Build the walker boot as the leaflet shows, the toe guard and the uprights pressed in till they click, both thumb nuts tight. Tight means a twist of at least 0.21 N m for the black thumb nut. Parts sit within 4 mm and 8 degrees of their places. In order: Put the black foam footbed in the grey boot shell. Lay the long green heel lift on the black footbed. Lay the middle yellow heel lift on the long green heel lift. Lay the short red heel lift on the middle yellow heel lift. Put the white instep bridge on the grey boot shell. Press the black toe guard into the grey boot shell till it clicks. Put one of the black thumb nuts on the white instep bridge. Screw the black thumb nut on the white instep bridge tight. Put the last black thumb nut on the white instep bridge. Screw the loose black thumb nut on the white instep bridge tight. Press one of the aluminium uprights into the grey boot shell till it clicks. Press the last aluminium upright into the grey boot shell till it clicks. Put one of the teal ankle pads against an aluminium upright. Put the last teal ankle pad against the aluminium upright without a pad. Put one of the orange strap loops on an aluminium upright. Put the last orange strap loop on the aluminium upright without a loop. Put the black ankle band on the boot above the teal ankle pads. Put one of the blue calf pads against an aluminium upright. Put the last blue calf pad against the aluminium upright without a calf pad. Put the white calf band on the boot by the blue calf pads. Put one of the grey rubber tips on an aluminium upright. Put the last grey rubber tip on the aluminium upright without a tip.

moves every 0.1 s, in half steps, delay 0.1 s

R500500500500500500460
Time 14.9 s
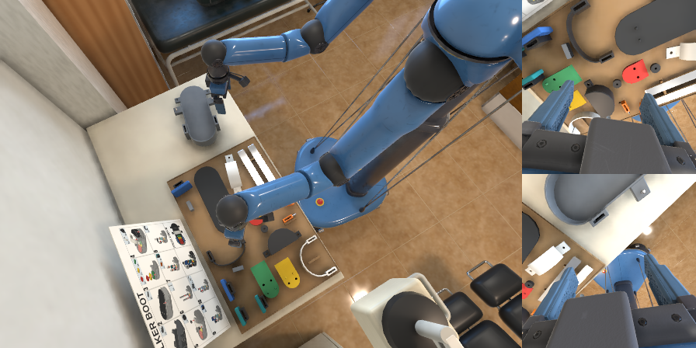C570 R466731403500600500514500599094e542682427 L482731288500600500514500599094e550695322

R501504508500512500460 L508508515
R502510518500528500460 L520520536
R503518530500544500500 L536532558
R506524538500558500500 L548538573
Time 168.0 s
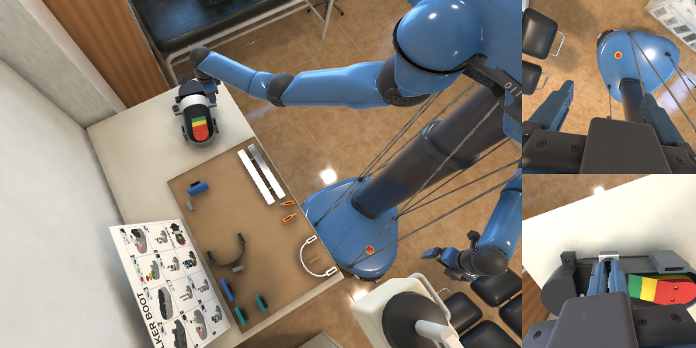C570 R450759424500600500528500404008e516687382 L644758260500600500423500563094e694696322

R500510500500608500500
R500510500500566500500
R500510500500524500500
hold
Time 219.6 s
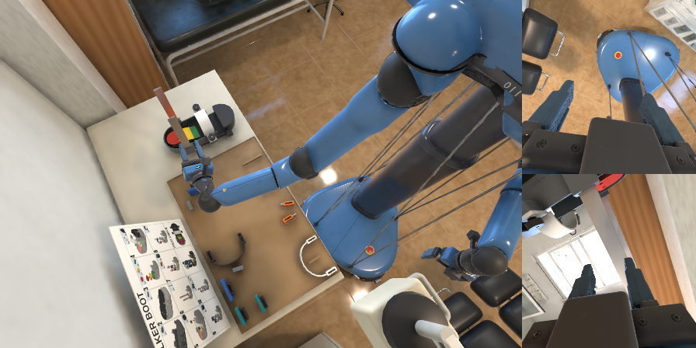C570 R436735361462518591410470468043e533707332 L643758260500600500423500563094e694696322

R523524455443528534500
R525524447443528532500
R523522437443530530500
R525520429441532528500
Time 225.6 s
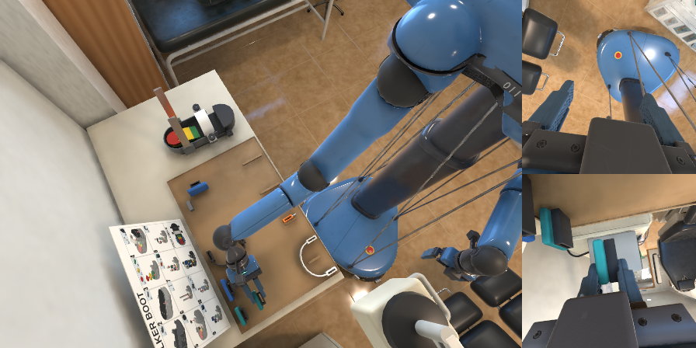C570 R495752238540556427587500549026e538707322 L643758260500600500423500563094e694696322

R456436563500504500500
R446440564502510500500
R433448568504518500500
R417456569504526500500
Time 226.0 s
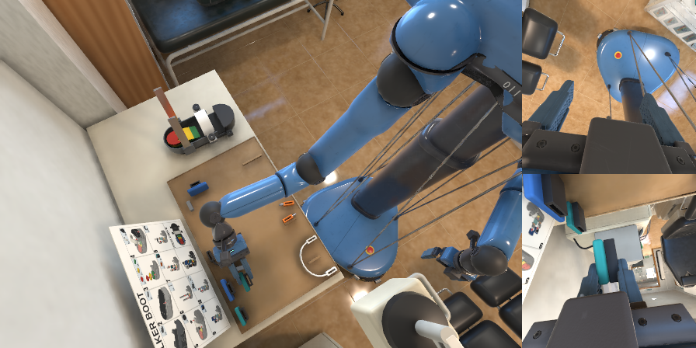C570 R484739252536557426590500543026e537708328 L643758260500600500423500563094e694696322

R407462572504534502500
R404466577506540501500
R406470584506542501500
R409468588504542502500
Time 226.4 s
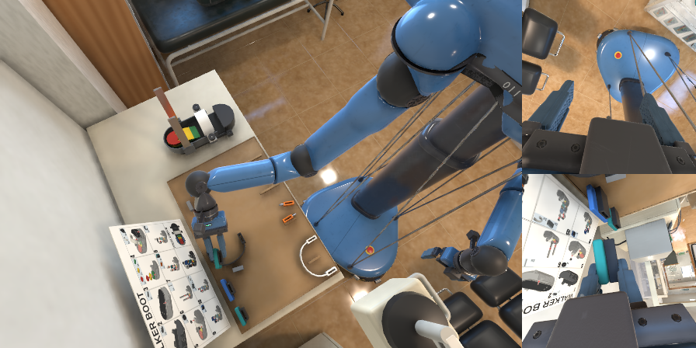C570 R464730269514560421598499517026e533707334 L643758260500600500423500563094e694696322

R413466594502542502500
R420466597502540500500
R426464602502540500500
R431464606502542502500
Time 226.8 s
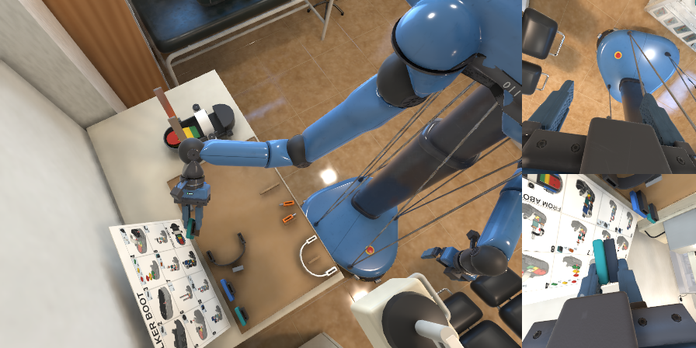C570 R445723291490561422599499486026e529706341 L643758260500600500423500563094e694696322

R437464609500542502500
R444462613500540502500
R452460614500540502500
R458460617500540502500
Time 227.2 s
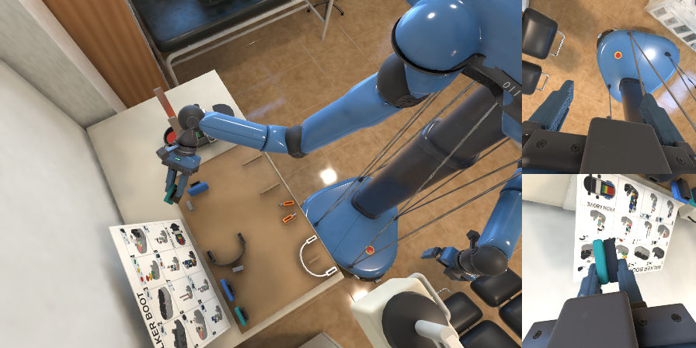C570 R432715315465561429590500456026e527705349 L643758260500600500423500563094e694696322

R465462620498540502500
R469460620496540502500
R477458621496540502500
R483458623498538504500
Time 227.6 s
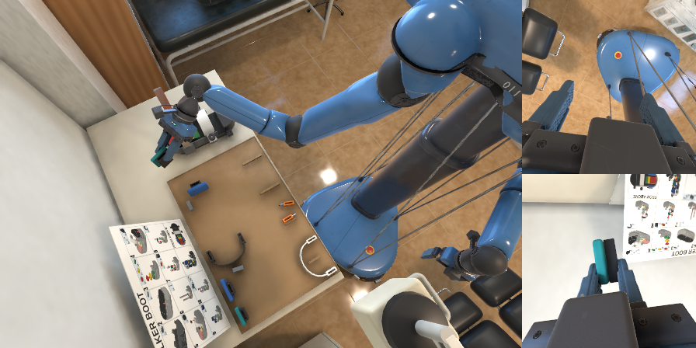C570 R424706342444559442572500431026e527704357 L643758260500600500423500563094e694696322

R489460620498536504500
R494462611496534504500
R499470583496526502500
R500480552498518502500
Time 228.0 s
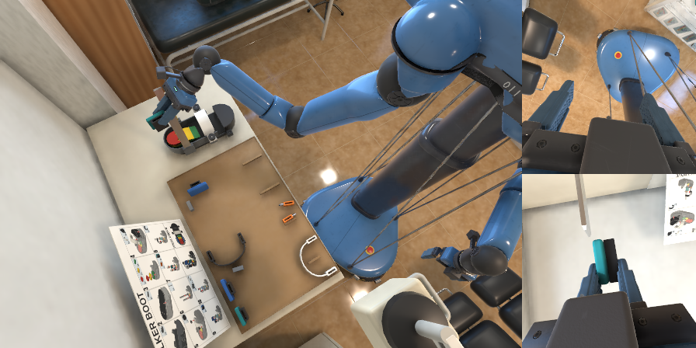C570 R422697368429556458551500414026e528703364 L643758260500600500423500563094e694696322

R501492524
hold
R500500498
hold
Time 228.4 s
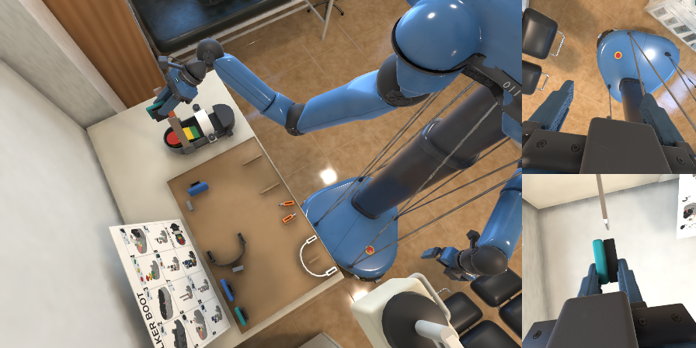C570 R422696372427556461547500412026e528703366 L643758260500600500423500563094e694696322

R502500500
R513504505
R523508512
R525508511
